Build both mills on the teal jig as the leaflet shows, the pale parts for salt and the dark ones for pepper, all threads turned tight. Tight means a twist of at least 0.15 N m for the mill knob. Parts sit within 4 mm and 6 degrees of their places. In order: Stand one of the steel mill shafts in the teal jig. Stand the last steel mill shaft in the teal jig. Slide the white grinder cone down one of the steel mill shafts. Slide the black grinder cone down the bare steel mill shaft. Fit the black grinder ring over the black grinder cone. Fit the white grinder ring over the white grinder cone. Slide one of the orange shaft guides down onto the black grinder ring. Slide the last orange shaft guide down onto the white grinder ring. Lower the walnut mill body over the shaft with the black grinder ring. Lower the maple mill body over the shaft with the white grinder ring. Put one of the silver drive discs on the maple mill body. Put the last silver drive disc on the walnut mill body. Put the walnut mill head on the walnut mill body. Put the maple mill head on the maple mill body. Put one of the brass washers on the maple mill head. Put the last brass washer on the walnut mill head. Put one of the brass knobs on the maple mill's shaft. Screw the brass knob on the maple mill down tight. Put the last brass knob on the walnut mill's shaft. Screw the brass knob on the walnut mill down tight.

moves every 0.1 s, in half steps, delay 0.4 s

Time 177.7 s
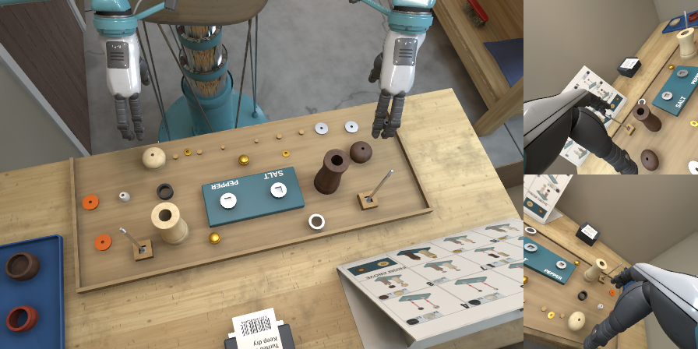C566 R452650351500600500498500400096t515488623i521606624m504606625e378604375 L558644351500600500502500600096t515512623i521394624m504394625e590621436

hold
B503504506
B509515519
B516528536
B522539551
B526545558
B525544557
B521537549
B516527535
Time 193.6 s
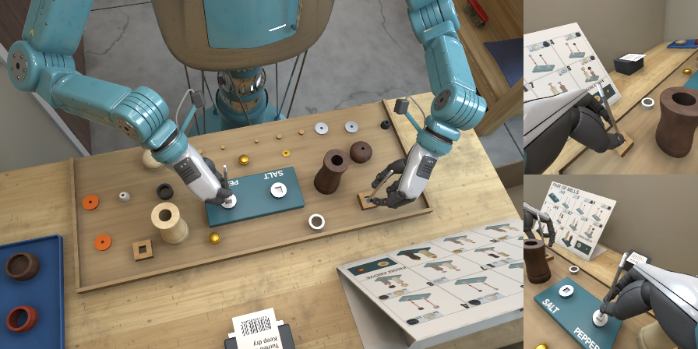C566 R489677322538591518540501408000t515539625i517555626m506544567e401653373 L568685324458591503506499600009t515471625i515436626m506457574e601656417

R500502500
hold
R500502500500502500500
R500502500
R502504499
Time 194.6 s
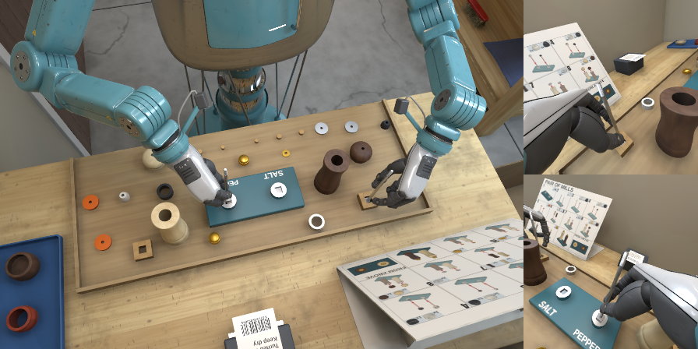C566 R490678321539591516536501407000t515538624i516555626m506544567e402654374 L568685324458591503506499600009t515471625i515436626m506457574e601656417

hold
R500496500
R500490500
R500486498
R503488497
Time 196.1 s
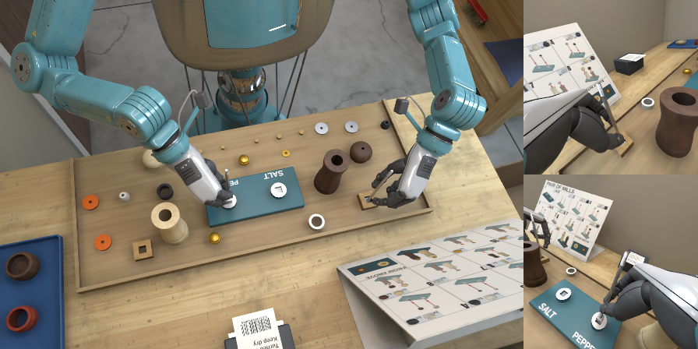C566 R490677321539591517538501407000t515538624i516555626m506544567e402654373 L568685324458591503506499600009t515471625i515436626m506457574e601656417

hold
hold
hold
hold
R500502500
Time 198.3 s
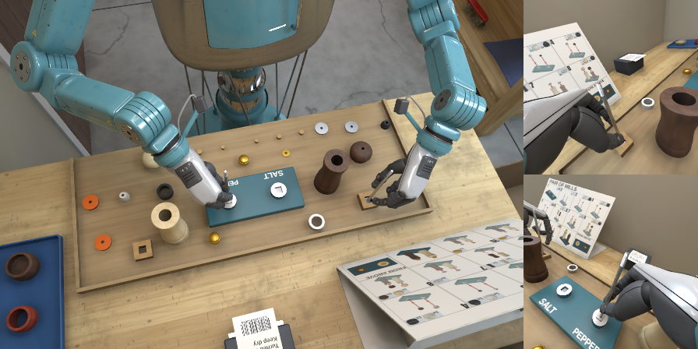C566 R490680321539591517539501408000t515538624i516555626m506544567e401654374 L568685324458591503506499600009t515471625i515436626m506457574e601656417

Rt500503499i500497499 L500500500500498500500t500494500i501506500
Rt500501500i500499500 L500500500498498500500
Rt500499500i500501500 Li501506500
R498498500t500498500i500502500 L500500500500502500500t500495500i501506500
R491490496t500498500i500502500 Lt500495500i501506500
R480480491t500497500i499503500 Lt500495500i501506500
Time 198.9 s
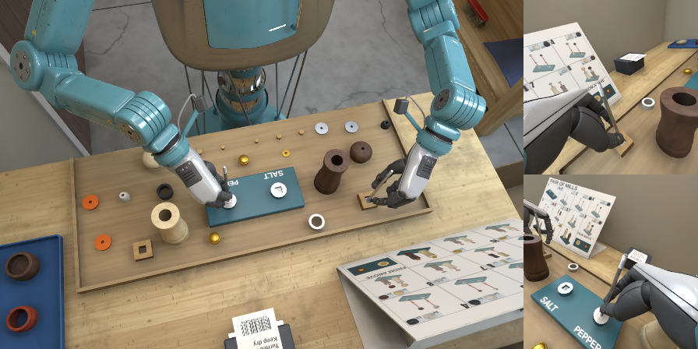C566 R490680322539591517539501408000t515538625i516556626m506544567e401655374 L568685324458591502506500600003t515467625i516440626m506457574e601657417

R468468486t500492500i499508500m500500502 L500502500t500498499i500504499
R462460485t500494500 Lt500495498i500506497m500500499
R461456491500498500500m500500502 Lt500494498m500500497
R455456498m500500502 L500500500i501503499
R433464505m500500502 L500490500m500500497
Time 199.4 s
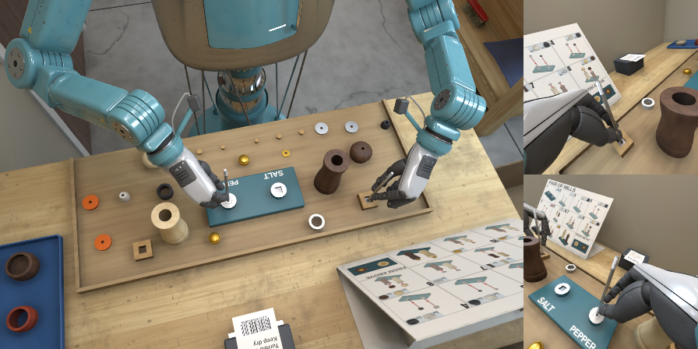C566 R486676320539591517539500408003t515534625i516559626m506544567e398652374 L568685324458591503506500600000t515463625i517446626m506457574e601656417

R408476507498498501500m500500502 L500476500i500502499m500500497
R393490507i500499499m500500502 L500462500
R391500507i500499499m500500502 L498454500t501492498m500500497
R402512505m500500502e436418555 L496444499
R414518506500498500500m500500502e451416544 L494434501
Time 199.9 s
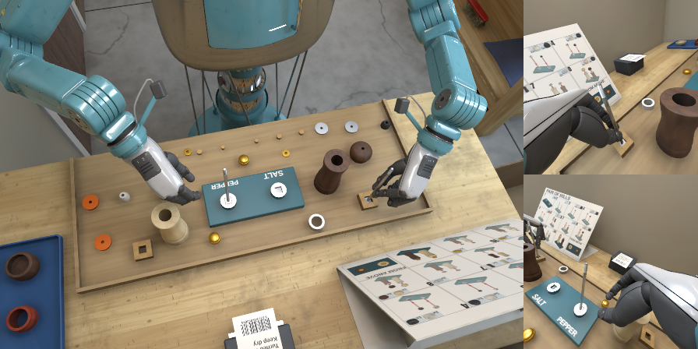C566 R469666320538591516540500408010t515530625i515565626m507544570e384640377 L568683324458591503507500600000t515465625i517449625m506457570e601656417

R419528505m500500502e471456544 L485424501
R412542506500498502500e490514557 L473414502
R412560508e500540560 L456412504
R422576506498498500500 L437420506
R444582503 L421438506
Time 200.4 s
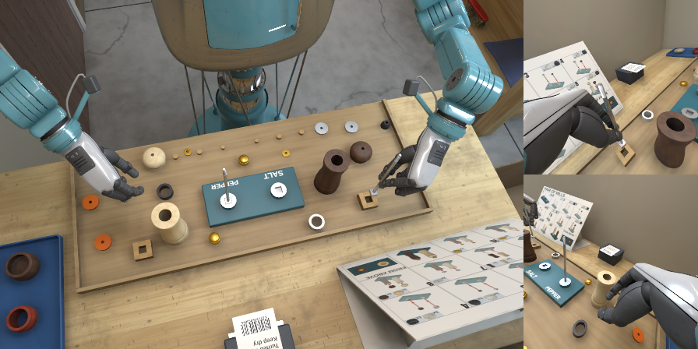C566 R444669321538591516541499409009t515530625i515564625m507543573e369621391 L566667324458591503506500600000t515465625i517449625m506457567e604652412

R468578503500498502500 L408460507
R487558501 L402484507
R496528501 L399510509
L404532508
L412552508
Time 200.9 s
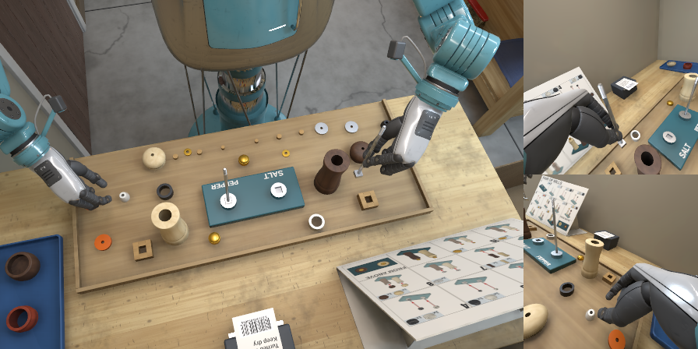C566 R427688323538591516542498409009t515530625i515564625m507544574e371631401 L548649326458591503506500600000t515465625i517449625m506457567e599648400

L424568507
L439582506
L458584504
L477574503t502492497i500501499m500499499
L491554502
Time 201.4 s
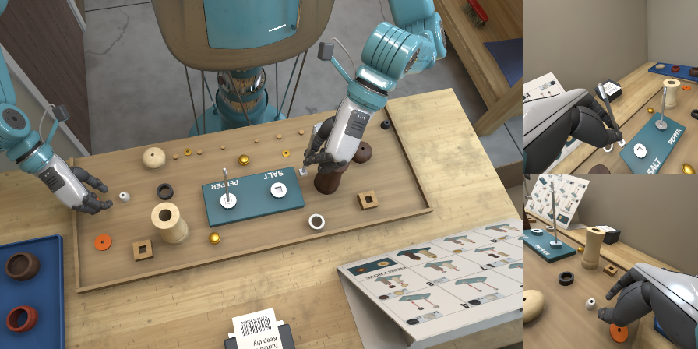C566 R426692323538591516543498410009t515530625i515564625m507544574e372633401 L524659328458591503506500600000t515465625i517449625m506457567e587655397

L498526500
hold
L500500500
hold
Rt500499500i499502501
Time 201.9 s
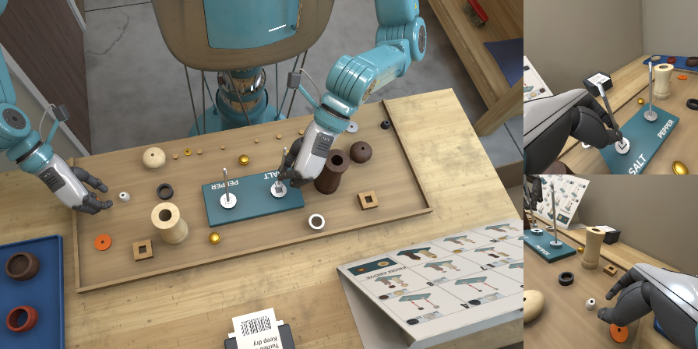C566 R426691323537591516543498410009t515530625i515564625m507544574e372633401 L518675329458591503506500600000t515465625i517449625m506456566e582661404

Rt500491501i499511502
Rt500477502i499525502
Rt500469500i499531499
Rt501469497i501529496
Rt500478496i501518496
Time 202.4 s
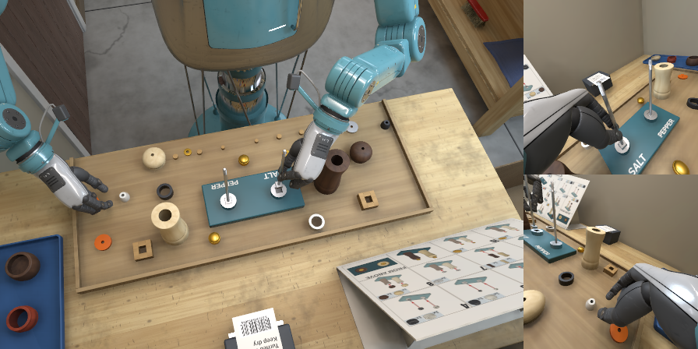C566 R426691323538591516543498410013t515528625i515568626m507544574e372633401 L518675329458591503506500600000t515465624i517449625m506456566e582661404

hold
Rt500495499
hold
hold
Rt500502501i500498501
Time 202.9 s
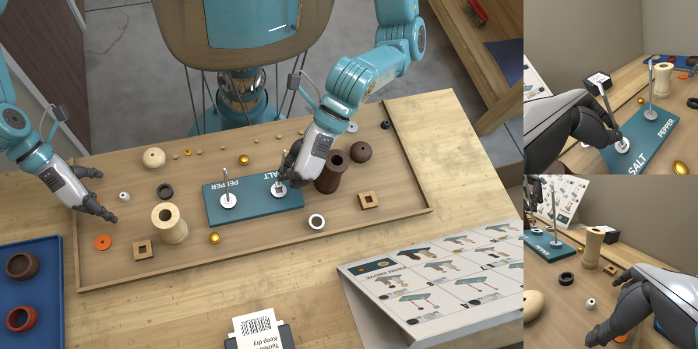C566 R426691323538591516543498410070t515490623i515605624m507544574e372633401 L518675329458591503506500600000t515465624i517449625m506456566e583661404

Rt500511502i500488502 L501504496
Rt500515501i500483498 L501508494500498500500
Rt500512501i500486497 L501508494
Rt500508500i500490490 L501506496
Ri501489485
Ri501489487 L500502500
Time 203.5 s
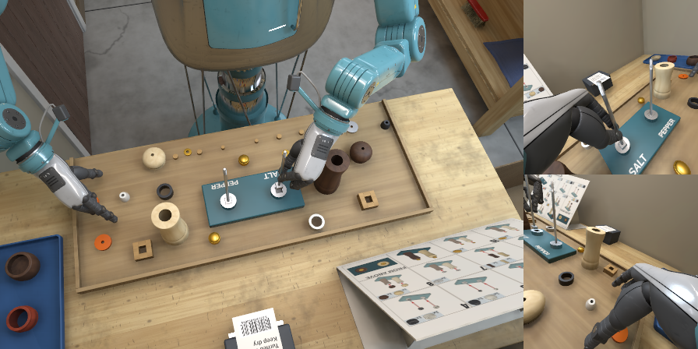C566 R426691323538591516543498410058t515495624i515593625m507544574e372633401 L518676328458591503506500600000t515465624i517449625m506456566e582661404

Rt501504494i502490492 L500504498
Rt501509487i501498498 L499504498
Rt501511483i501496500 L499504498
Rt500510487i500497500 L500504498
Rt500509493 L500504500
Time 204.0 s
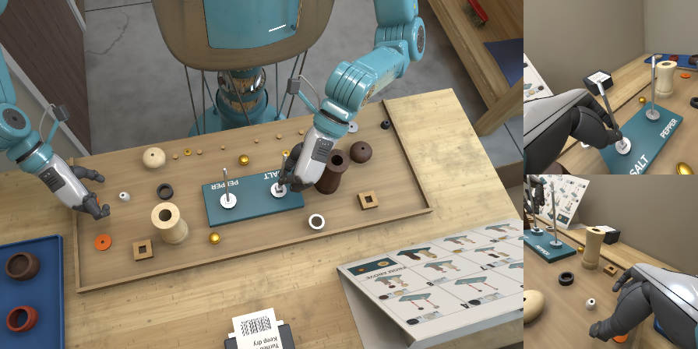C566 R426691323538591516543498410040t515505624i516575608m507544574e372633401 L518677327458591502506500600000t515465624i517449625m506456566e582661404

Rt499499500i500497499 L500504500
Rt500501499i501497499m500500497
Rt501503499i500501500m499500500
Ri500501501
Rt500502499i500499500m500500501
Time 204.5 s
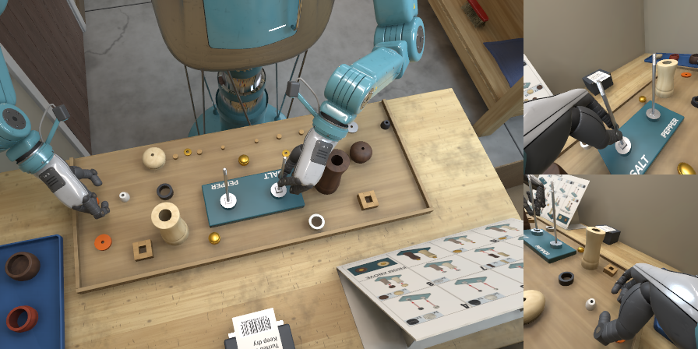C566 R426691323538591516543498410023t516519607i517570608m507544574e372633401 L518678327458591502506500600000t515465624i517449625m506456566e582662404

R504502501t500502500i499500500m500500501
R523510508i500501500 L500502500
R539520516 L500504500
R538530515 L500506500
R526536510 L500506500
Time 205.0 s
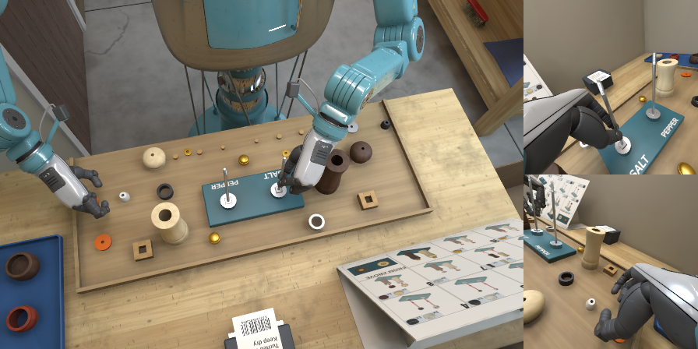C566 R427692323537591516543498410020t517522606i517569607m506544574e372633401 L518678327458591502506500600000t515465624i517449626m506456566e582662404

R513538505 L500504500
R504532501
R500520500
L500502500
R498500500
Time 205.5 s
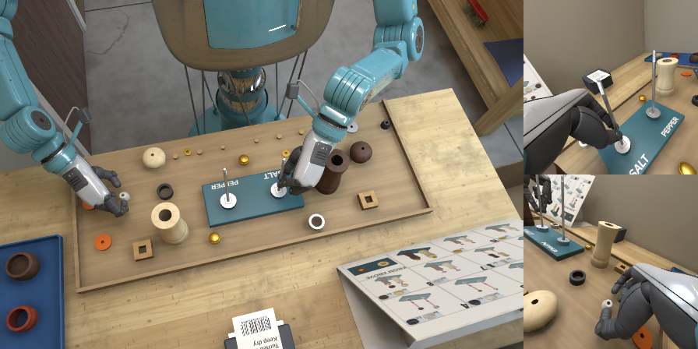C566 R434700326538591516543498410019t517523606i517571608m506544574e375638402 L518679327458591502506500600000t516465624i517448626m506456566e582662404

hold
Rt500502500i500497500 Lt500494499
Rt501505500i500495500 Lt500498500i500501500
R500502500500502500500 Lt500501500i500499500
Ri501495500 Li500498501
R500502500i501495500 L502498500t500501500i499497501
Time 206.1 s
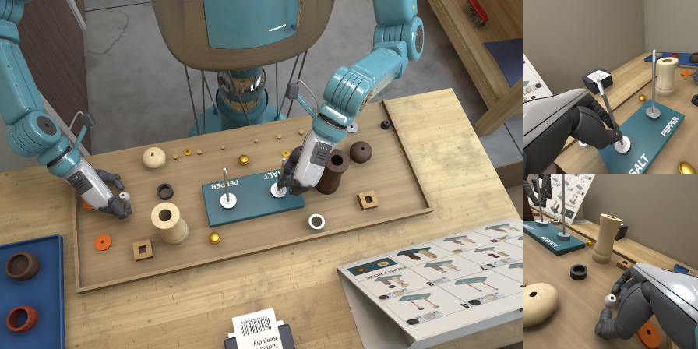C566 R434702326538591516543498410018t517524606i517570608m506544574e375640402 L518679327458591502506500600000t516465625i517449625m506456566e582662404

Rt500501500i501495500 L506488499t500502499i499496501
Rt500502500i500495500 L511474498t500505499i499493500m500500501
Rt500503500i500495500 L519456498t500509500i499488500m500501504
Rt500500499i500499499 L527444498t500506500m500500505
R500502500t500502499i501498498m500500498 L541446502499498496500t500502500m500500505
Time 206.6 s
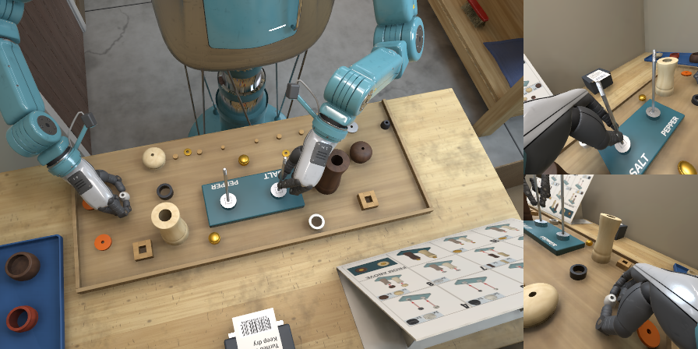C566 R434702326538591516542498409010t518528606i518563608m506543574e376640402 L519679327458591502506500600001t515467625i516446626m506456566e582662404

Ri501497498m500500497 L550458508500496492500t500498500i500497499m500500502
R500502500t499501500i500499499m500500497 L566468524500496490500t500497500i500500499m500500502
R500500500t499501500i500498500m500500497 L581478540499494487500m500500502
R500488500m500500497 L589490550499494485500
R500470500i500497499 L588498552499494485500t500499500
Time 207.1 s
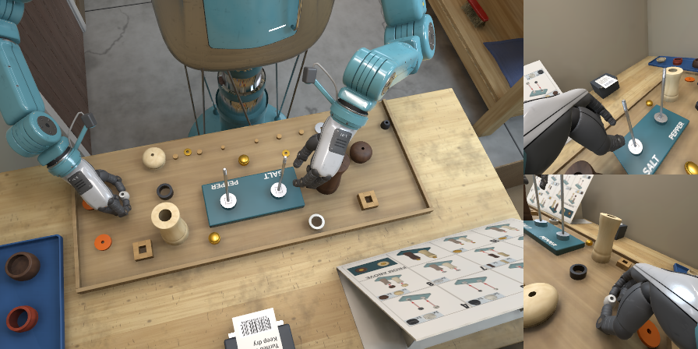C566 R434702326538591516542498409008t518529606i518561608m506544573e376640402 L528666327460592501504500600013t515473624i515435626m506456572e588657402

R500444500 L585506555501494486500
R502422500 L585512559501494486500
R508408500 L582518561501494486500
R518404500 L578522562502494484500
R539406499 L573530563502494484500
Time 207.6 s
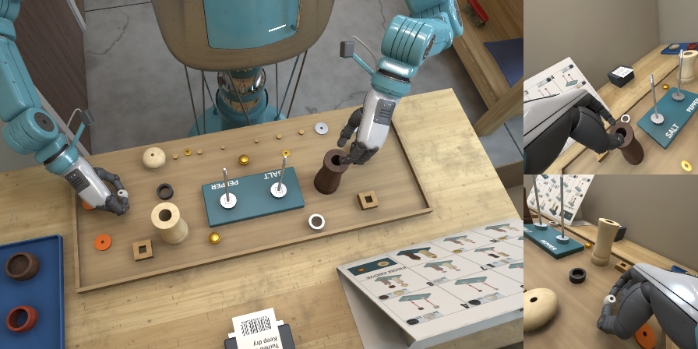C566 R434696326538591515542498409008t517530607i518561608m506544569e373636402 L551664340472596499498501600010t515471624i516436625m506456574e604653415

R562414500 L571536564499494485500
R576424500t500502498i501497498m500500498 L563544562501494486500
R580434501t500503498i501496498 L556550559501494486500
R581446499m500500497e524520442 L545556554501494488500
R582452499e543558440 L535562553501494488500
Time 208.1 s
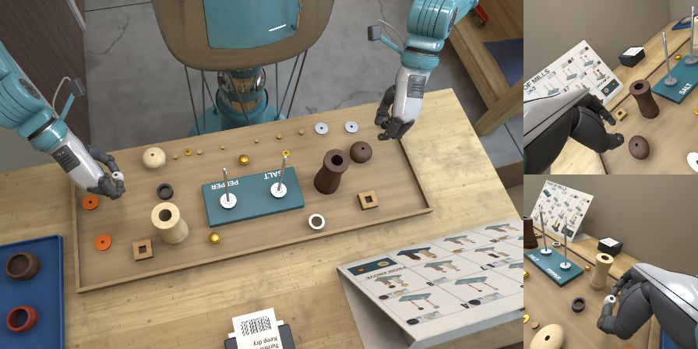C566 R442672326538591516542498409008t517530607i518561608m506543569e369625397 L572671357485599497493502600010t515471624i516436625m506456574e617644440

R591454499i501495498m500501497 L524564547501496488500
R599454499 L512562536502496490500
R606456496 L503546523502496492500
R607460499 L499522512
R607466499
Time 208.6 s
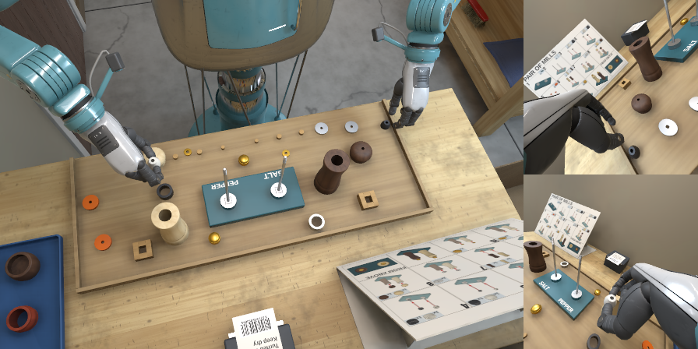C566 R464657326537591516542499409007t518531606i518562608m506544565e377631380 L583686371497600497488502599010t515471624i516436625m506456574e620635459

R609474499 L500500500
R609482499
R611492500
R597508500
R569526502
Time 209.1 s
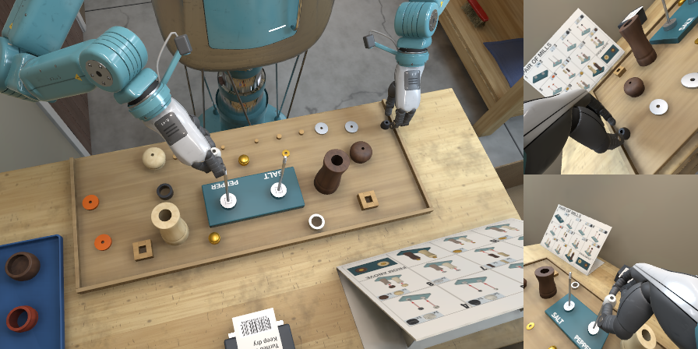C566 R493648325537591516542499409008t518531606i518562608m506545564e404643358 L584692374501600498487502599010t515471624i516436625m506456574e617637462

R539528501m500501499
R515516499t500501499
Rt500500499i500497498m500500501
Rm500499503
Rm500499504
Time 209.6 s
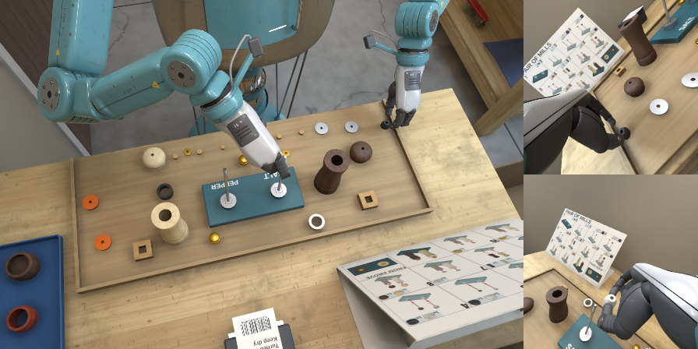C566 R514651326537591516542499409008t518531606i518562608m506545563e425646352 L584692374501600498487502599010t515471624i516436625m506456574e617637462

Ri500497499
hold
Lt500504501i499494501
Lt499517502i498481502
Lt500528501i499467500
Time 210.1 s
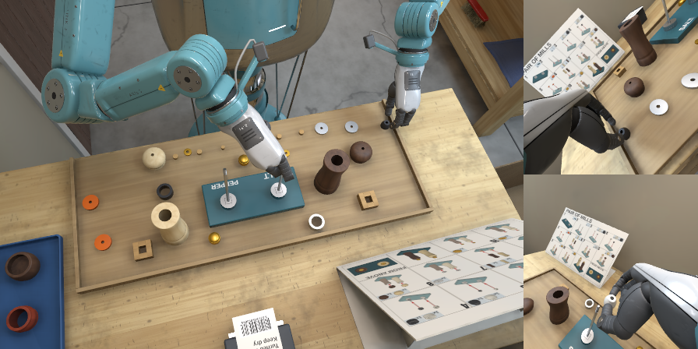C566 R515651325538591516542498409008t518530606i518562608m506544567e425646352 L584692374500600498487502599010t515471624i516436625m506456574e617637462

Lt500535498i500467497
Lt500527496i501477496
Lt500516497
hold
hold
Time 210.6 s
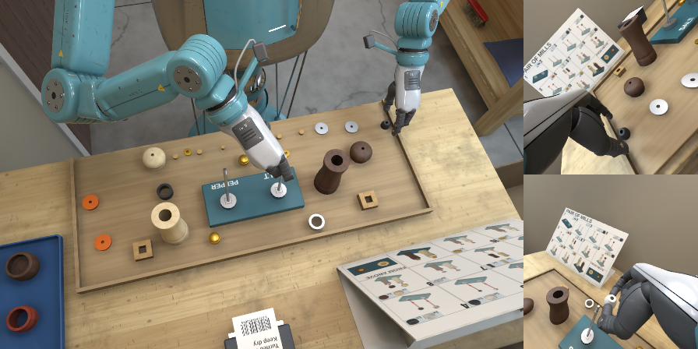C566 R515651325538591516542498409008t518530606i518562608m506544567e425646352 L584692374501600498487502599051t515497626i514405626m506456574e617637462

hold
R508508508 Lt500492502i500510502
R515516516 Lt500488502i500515502
R513516515 Lt500488501i500516497
R508510510 Lt500490499i500512492
R505506505 Lt500491494i501511484
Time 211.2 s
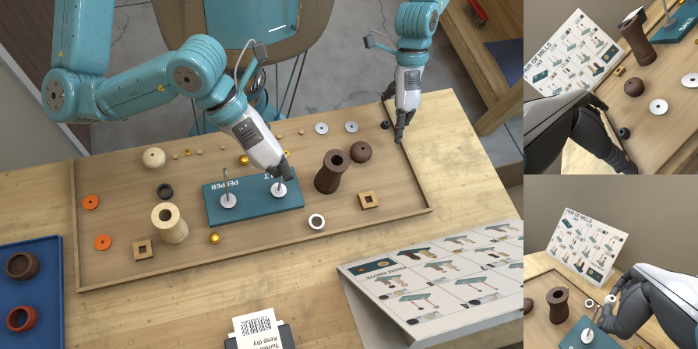C566 R515651325538591516542498409008t518530606i518562608m506544567e425647352 L584692374501600498487502599072t515512623i515394624m506456574e617637462

R503504503 Lt500489488i501511486
R502504500 Lt501489484i502510491
R502504499 Lt501490487i501508497
R500504498 Lt501489492i500503499
R500504498 Lt499499499
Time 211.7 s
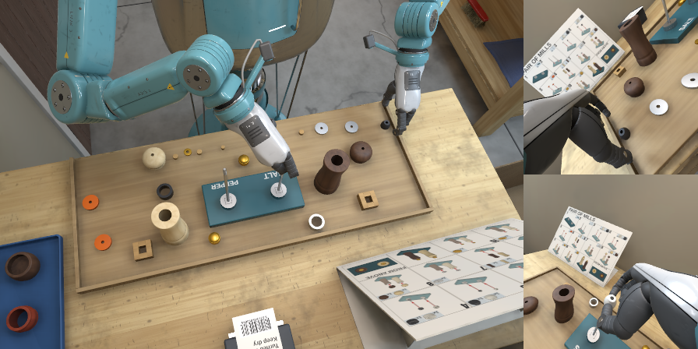C566 R517654328538591516542498409008t518530606i518562608m506544567e426649353 L584692374501600498487502599041t515494622i516419613m506456574e617637462

R500506500 Lt500498499i501505499m500501498
R500506500 Lt500497499i500502500m500501500
Lt501496499m500500501
Lt500499499i500501500m500500501
R500500500 Lt501499500i500499500
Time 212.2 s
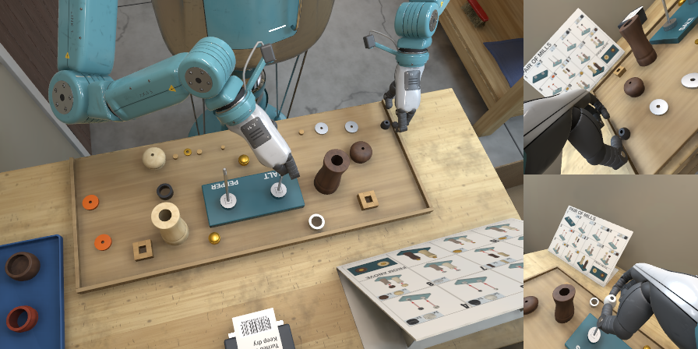C566 R518655328538591516542498409008t518530606i518562608m506544567e426649354 L584692374500600498487502599024t516481607i517428607m506456574e617637462

Lt500499500i500501500
R500502500 L500504500i500499500
R500512500 L500518498
R500520500 L501534496
R500518500 L501538496
R500512500 L500532498
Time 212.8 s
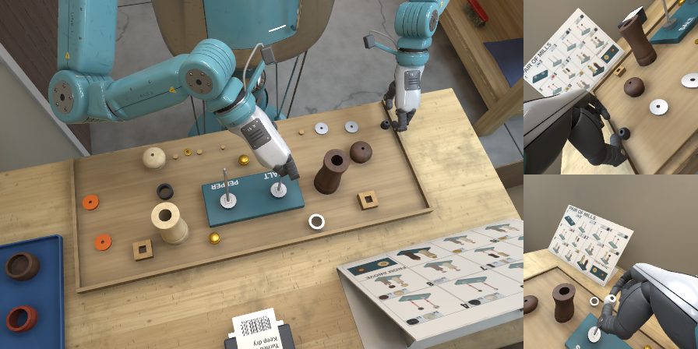C566 R518656328538591516542498409008t518530606i518562608m506544567e426649354 L584692374500600498487502599018t517477606i517430607m506457574e617637462

R500506500 L500528500
R500504500 L500526502
R500504500 L500516500
R500508500
R500520500
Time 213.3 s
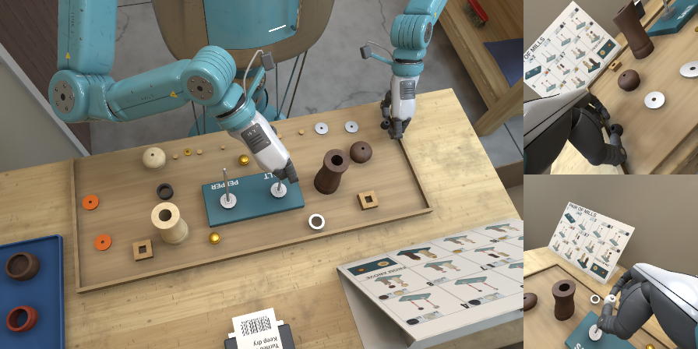C566 R518660328538591516542498409008t518530606i518562608m506544567e425651356 L584701373500600498487502599019t517477606i517430607m506457574e614642463

R500536500
R500558500 Li500500501
R500580500 Lt500500501
R500594500
R500596500
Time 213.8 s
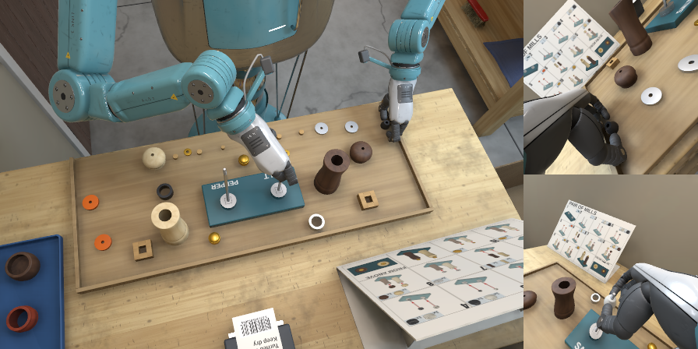C566 R518664328538591516542498409008t518530606i518562608m506544567e424652358 L584703373501600498486502599019t517477606i517430607m506457574e613643463

R500586500 Li499499501
R500572500498500500500
R500550500 Lt500499500
R500528500e497500503
Re499496498
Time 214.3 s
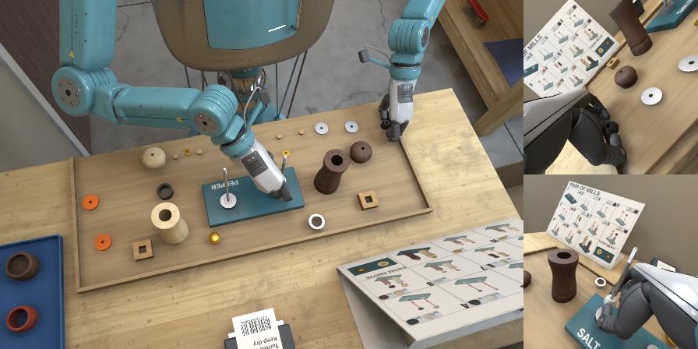C566 R518687328538591516542499409008t518530606i518562608m506544567e421659367 L584702373501600498486502599018t517477606i517430608m506457574e613643463

R500502498
Rt499500500m500500501 Li499498500
hold
Lt500497500i500502500
Rt500501500i500499500 Lt501495500i501505500
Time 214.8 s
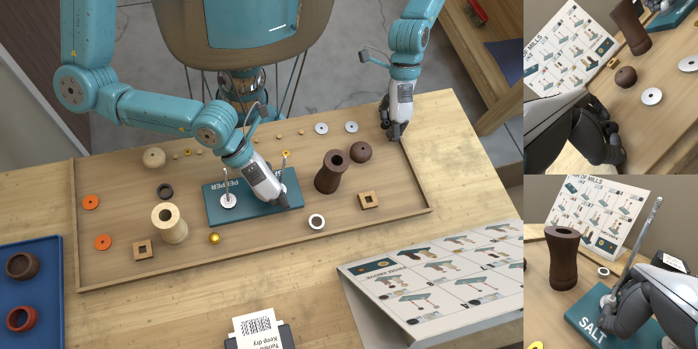C566 R518694328538591515542498409008t518530606i518562608m506544567e421660369 L584702373501600498487502599018t517476606i517430608m506457574e613643463

Rt500499500i500501500m500500499 L500504500500502500500
Ri500502500 Li501505500
R500498500t500497501i500502500 L500502500502500500500i500505500
R494486499t500497501i500503500
R489470495t499494500i499507500m500500501 L500504500500498500500t500498500i500504500
R481454491t499496500m500500504 Lt500501500i501504500
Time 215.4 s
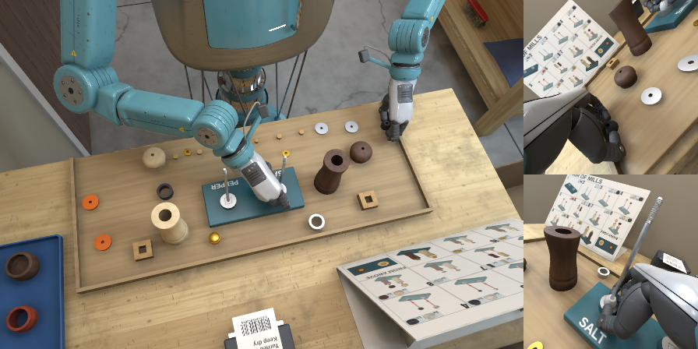C566 R518694328538591515542498409009t518529606i518563608m506544567e421660369 L584703373501600498487502599012t517472606i518434607m506457574e613643463

R480440489m500500505 Lt500501500i500501500
R483432492m500500505 Lt500498499i500502499m500500498
R490426498502498500500m500500504 Lt500496499i500502499m500500497
R488410497502496500500 Lm500500497
R478396497 L500500500t501497499i501504499m500500497
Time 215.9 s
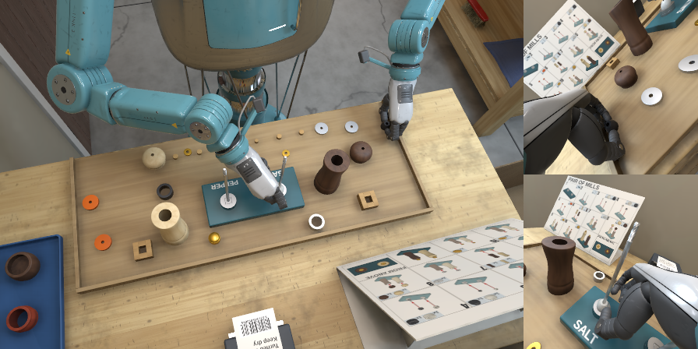C566 R514685327538591515542497409019t517523606i517570608m506544570e418657366 L584703373501600498486502599009t517472606i518439607m506457574e613643463

R460398497500496500500 L500490500m500500497
R443408497e457450473 L500476500
R419432493502496500500 L500466498t500498499m500500497
R401460493502496500500 L498458491500502500500
R391490492502496500500 L489444477m500500497
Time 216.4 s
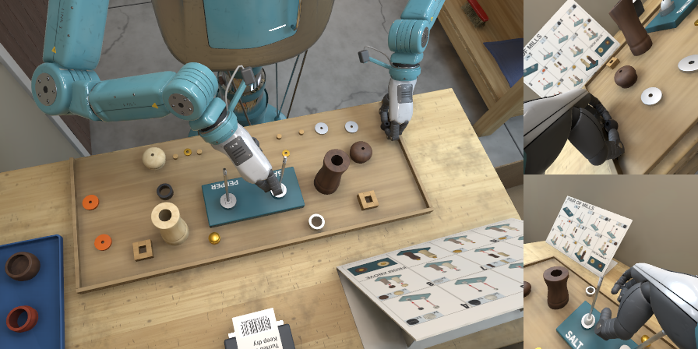C566 R508661326538591516544498410019t517523606i517570608m506544574e415649358 L584702373501600498486502599007t518469606i518438608m506457569e613643463

R389514492502496500500 L478432462500504500500
R393534493502496499500 L462426452500506500500m500500497
R395546491 L447426446
R399554492500496500500 L433432445500504500500
R401560491 L427438445500506500500m500499499
